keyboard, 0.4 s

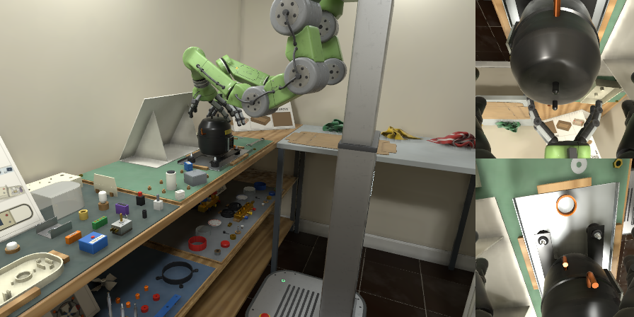R -51 284 1489, 1 100 -1, 85 -1 -52, 126, tips 18 -86 140, 18 86 139, -18 86 139, -18 -86 139. L -101 226 1318, 20 87 44, -90 -1 43, 126, tips 18 86 139, 18 -85 140, -18 -86 139, -18 87 139. Base. Camera 1248, 1 29 96, 100 -2 0

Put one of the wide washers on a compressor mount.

R> d6 f14 w27 e1
